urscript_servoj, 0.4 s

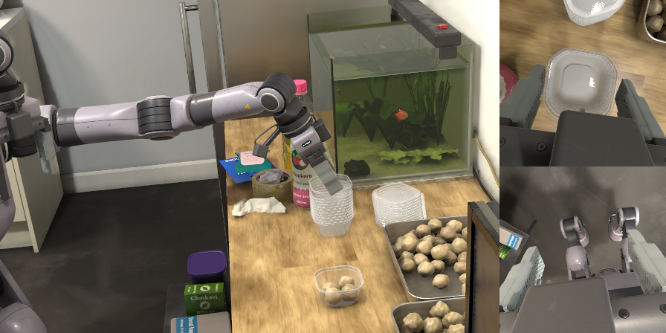R joints 137 -8 -107 57 -39 98 -119, 400 51 285, 0 0 -100, 0 -100 0, 94. L joints 88 46 -59 40 -129 85 -145, 603 589 119, 31 31 -90, 73 -68 2, 79. Torso joints 199. Camera 1448 -483 748, -65 65 -40, 73 67 -9
servoj([2.3886, -0.1372, -1.8707, 1.0009, -0.6816, 1.7107, -2.0684]) # right
rq_move(0) # right
servoj([1.5321, 0.8076, -1.0357, 0.6902, -2.2446, 1.4782, -2.5329]) # left
rq_move(40) # left
set_torso([0.199])

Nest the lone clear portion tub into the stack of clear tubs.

servoj([2.3879, -0.1384, -1.8710, 0.9990, -0.6818, 1.7114, -2.0689]) # right
servoj([1.5101, 0.8138, -1.0359, 0.7009, -2.2390, 1.4635, -2.5238]) # left
rq_move(43) # left
